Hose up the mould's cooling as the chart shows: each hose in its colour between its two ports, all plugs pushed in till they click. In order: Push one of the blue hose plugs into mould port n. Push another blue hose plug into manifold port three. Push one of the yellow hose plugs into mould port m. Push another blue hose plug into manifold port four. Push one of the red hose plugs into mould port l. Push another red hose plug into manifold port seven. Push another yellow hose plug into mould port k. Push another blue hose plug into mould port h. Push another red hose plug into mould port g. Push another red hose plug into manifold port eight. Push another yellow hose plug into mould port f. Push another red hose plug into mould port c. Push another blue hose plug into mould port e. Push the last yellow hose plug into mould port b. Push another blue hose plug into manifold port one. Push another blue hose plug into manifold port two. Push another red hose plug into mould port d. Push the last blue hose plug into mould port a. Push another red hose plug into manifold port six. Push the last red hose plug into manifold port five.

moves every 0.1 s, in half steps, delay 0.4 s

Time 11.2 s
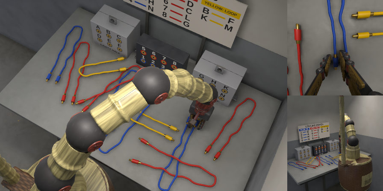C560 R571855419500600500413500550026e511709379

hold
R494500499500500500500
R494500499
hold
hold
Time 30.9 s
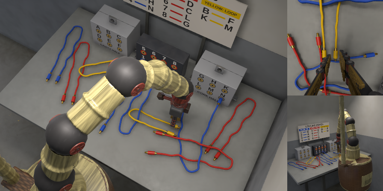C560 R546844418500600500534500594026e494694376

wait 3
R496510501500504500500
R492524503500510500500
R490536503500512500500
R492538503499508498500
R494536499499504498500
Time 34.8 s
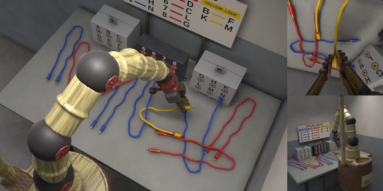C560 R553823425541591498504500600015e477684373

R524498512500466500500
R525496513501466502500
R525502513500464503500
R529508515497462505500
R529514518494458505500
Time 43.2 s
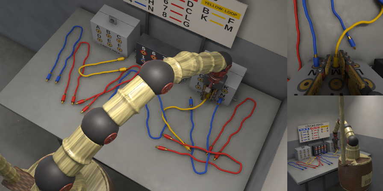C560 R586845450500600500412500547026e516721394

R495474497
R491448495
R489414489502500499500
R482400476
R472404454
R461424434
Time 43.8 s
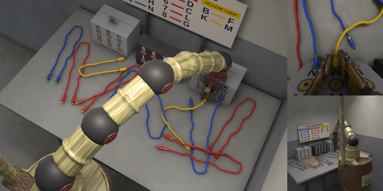C560 R586845450500600499412500547026e515721394

R452452416
R443476407498498501500
R431496412498486501500
R422506429498468501500
R422516478498444501500
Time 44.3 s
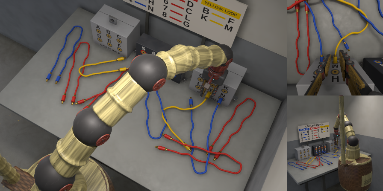C560 R582825444501600500412500547026e507702385

R435522530498430501500
R473520577498442501500
R513516594500466500500
R537530590
R535552571500496500500
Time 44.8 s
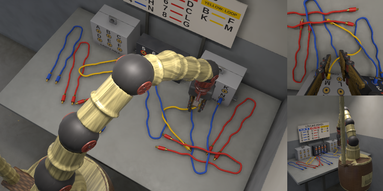C560 R564823424501600501404500528026e497688375

R522568541
R509566518
R500552503
R499536498
R496518498
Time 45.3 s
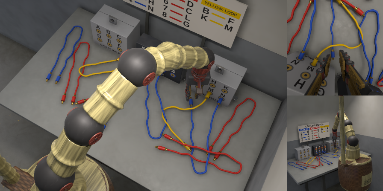C560 R566832444500600499400500499026e502700388

Re514508512
R497496500
hold
hold
R499508496500502500500
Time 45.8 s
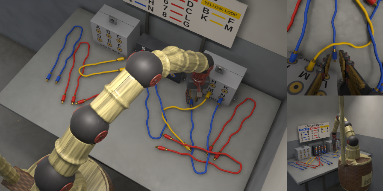C560 R568844447500600500400500499026e506709393

R501522494
R502536493501502502500
R502540496
R499536496
R498528497
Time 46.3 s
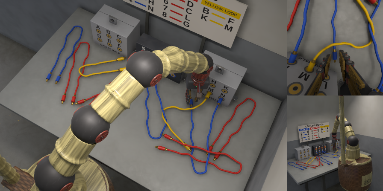C560 R568846447500600500400500500026e506709393

R499516498
R496512498
hold
hold
hold
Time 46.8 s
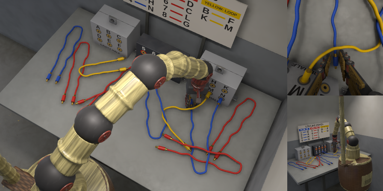C560 R568854446499600500400499501026e509714394

R497504500500500500474
hold
hold
hold
hold
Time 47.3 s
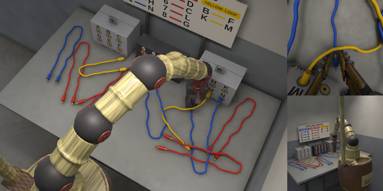C560 R568855446500600500400500501026e510715395

hold
hold
hold
hold
hold
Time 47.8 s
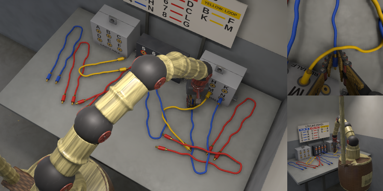C560 R569856446501600500400501501016e510716395

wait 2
R490478503500502500500
R480458510501508502500
R453448531504520499500
R423458547507532499500
R402460553513540497500
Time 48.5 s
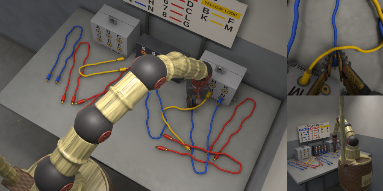C560 R569856446500600501400500501015e510715395

R399452549518542496500
R401446542512542499500
R407456540500538503500
R439492542488526507500
R476528541485514509500
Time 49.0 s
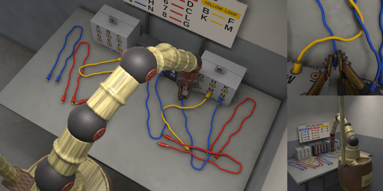C560 R555847455502600506402501520015e500706396

R506538536487506510500
R517522528
R511500514500500500500
hold
hold
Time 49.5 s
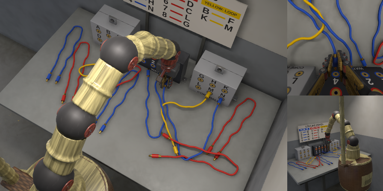C560 R537842465502600503411501545015e489702401

R499498498
R500500500
R502498503498502501500
R506496511497502502500
R507496515497504502500
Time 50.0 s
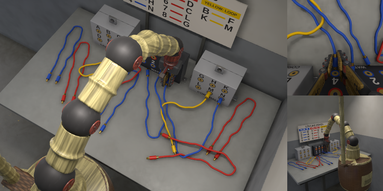C560 R539845469501600501411500546015e491707404

R507496515
R506496511
R503494508
R502494506
R502496506
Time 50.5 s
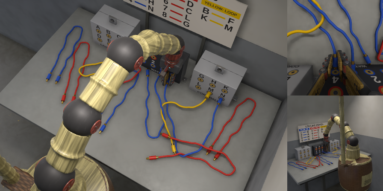C560 R540845471499600499412500547015e492709406

R504496505
R502498503
hold
hold
hold
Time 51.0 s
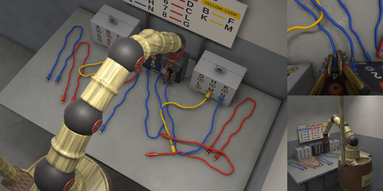C560 R542845473499600499412500547015e493711407

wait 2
R503496508
R507496515
R513494523
R517492528
R515490526
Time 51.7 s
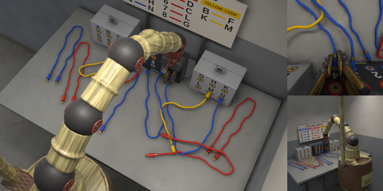C560 R542845473499600499412500547015e493711407

R510492520
R502494506
R498496497
R496498495
hold
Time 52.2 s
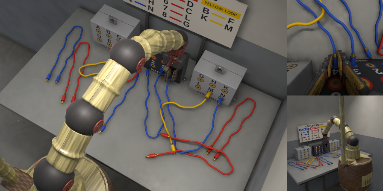C560 R543845476498600498412500547016e494715409

hold
hold
R496496495500500500511
hold
hold
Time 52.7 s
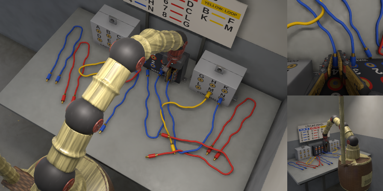C560 R543845476499600499412500547015e493713408

hold
hold
hold
R502498499
hold
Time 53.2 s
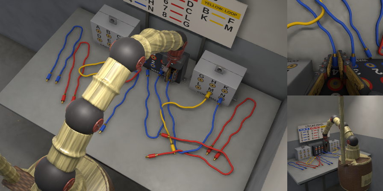C560 R543845476500600499412500547020e493713408

hold
hold
hold
hold
hold
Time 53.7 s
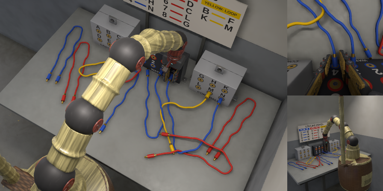C560 R543845476499600499412500547026e493713408

R499496496
hold
R500496497
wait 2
R499474498
R496446495503500500500
R492410486
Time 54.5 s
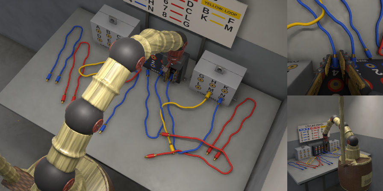C560 R543845475499600499412500547026e493713408

R485396468
R473402445
R458426421
R449460403498496501500
R448480394498490501500
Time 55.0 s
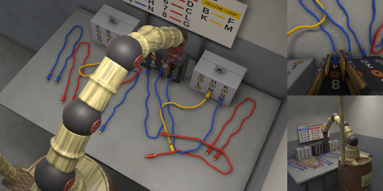C560 R542834474499600500412499547026e491706405

R459498385498470501500
R475502383498448501500
R493506384498424501500
R506506391500410500500
R518508402500404500500
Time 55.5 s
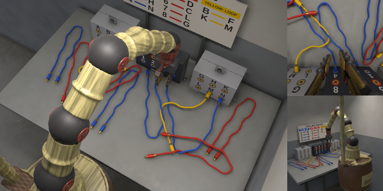C560 R531821452500600501410499543026e482687389

R524510410500402500500
R526512416499400498500
R526518419499400498500
R524538420500402500500
R523554426500410500500
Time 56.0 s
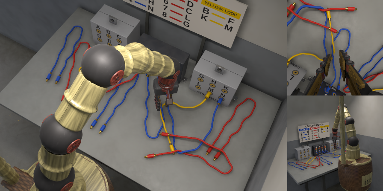C560 R531824426500600501403500474026e480679375

R515568445500436500500
R507570469499464498500
R501558489499484498500
R498540497
R497518500
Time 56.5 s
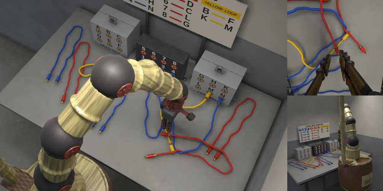C560 R538833406499600501453500412026e486680368

hold
hold
hold
hold
hold
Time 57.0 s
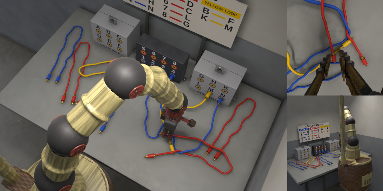C560 R539845404499600500463500407026e493687371

hold
R498498501
Re507498509
hold
hold
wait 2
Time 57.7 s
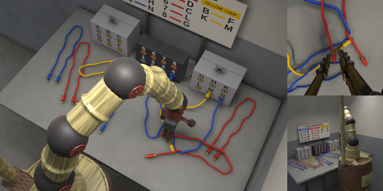C560 R539845404500600500463500407026e493687371

R491498502496496485500
R485498504489492470500
R482508509486488463500
R486518511487488464500
R493528508491490469500
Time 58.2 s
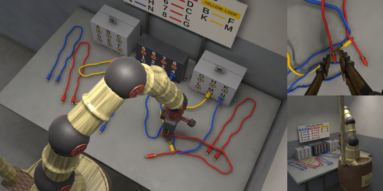C560 R539845404500600500463500407026e494687372

R502530503496494478500
R507528499
R506522498
R503514498499500498474
hold
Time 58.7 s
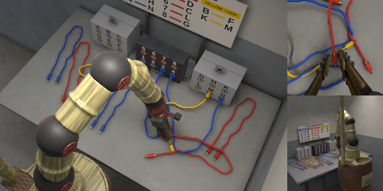C560 R536850406528596492471500404026e484689377

R499502496
R499502496500500500500
hold
hold
hold
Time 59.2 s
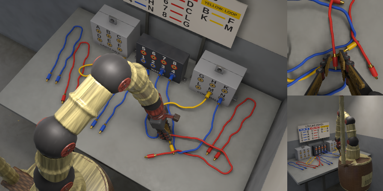C560 R538853406531595491472500404026e484694379

hold
hold
hold
hold
hold
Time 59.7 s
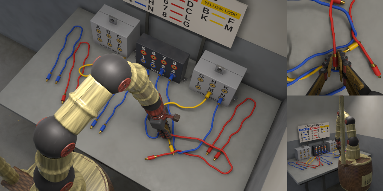C560 R538854407531595492472501404015e484694379

R496478495503500513500
R496454498507502525500e520462484
R500440503510502533500
R497440500509500534500
R497440500510500535500
R497436502511502537500
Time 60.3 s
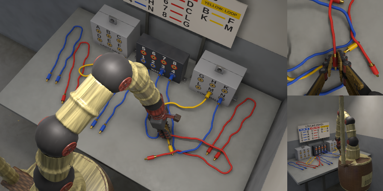C560 R537851406526596493472501404015e485693379

R500422510516510546500
R506404521522522554500
R521402537526542553500
R531420549523558543500
R538446559519572528500
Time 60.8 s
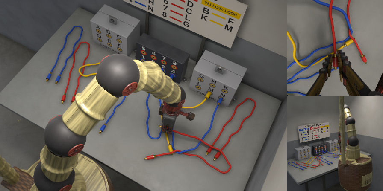C560 R537838406500600500471500404015e489683370

R542466564514578515500
R544480562509582505500
R544488562504584502500
R545494561502584499500
R547496560499584498500
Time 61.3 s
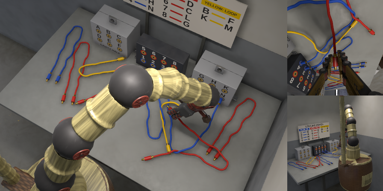C560 R544819417470591528432500427015e497683363

R547502560497584500500
R547508560494582499500
R540520555490572500500
R535530549484560502500
R530540542479550506500
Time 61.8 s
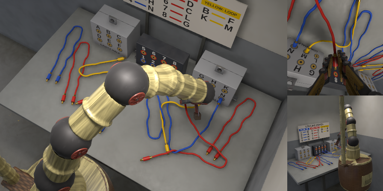C560 R556817433495590543401499489015e495682364

R523564536470536511500
R515586526461522515500
R509592518461512518500
R509576515467506516500
R508546517477502510500
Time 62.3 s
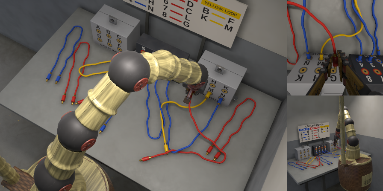C560 R566825445512595528409499542015e496687376

R507522515488500504500
R503504510
R498498504500500500500
hold
hold
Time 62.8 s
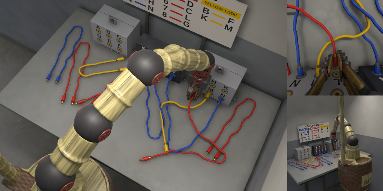C560 R569844451500600499413500549015e507709394

hold
R499498498
hold
hold
hold
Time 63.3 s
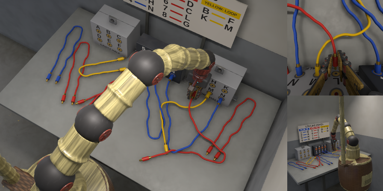C560 R569845452499600499413500549015e507712396

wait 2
R497496500
R498496504
R503496513
R506498518498498501500
R505498516
R503498510500500500500
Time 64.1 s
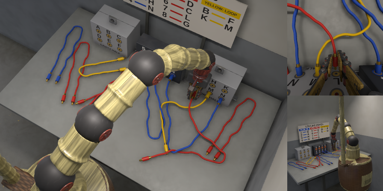C560 R569845452499600499413500549015e508712396

R502494509
R502494506
R501494507
R501496504
hold
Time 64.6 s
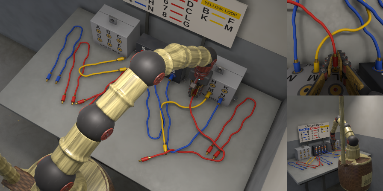C560 R571845455499600498412500548015e509715398

hold
R502494509
R507492515
R511490524
R512488529
R513488526
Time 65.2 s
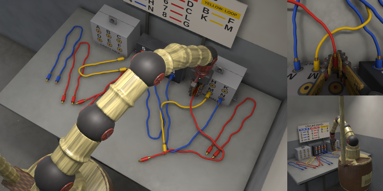C560 R572845456499600498412500548015e509716398

hold
R502494506
R496494498
R495494497
R495496496
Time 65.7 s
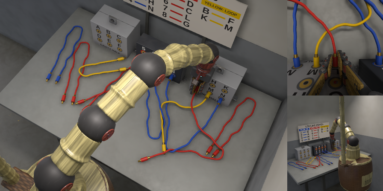C560 R573845458498600497412500548015e510719399

hold
hold
R495496496500500500511
hold
hold
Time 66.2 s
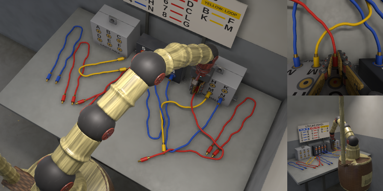C560 R573845459499600498412500548015e509717399

hold
hold
hold
hold
hold
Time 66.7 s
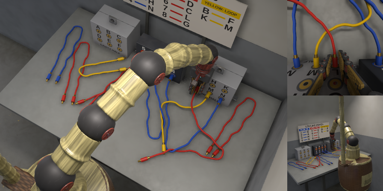C560 R573845458499600498412500548025e509717399

hold
hold
R499472498
R498444497
R492408486
R481394469
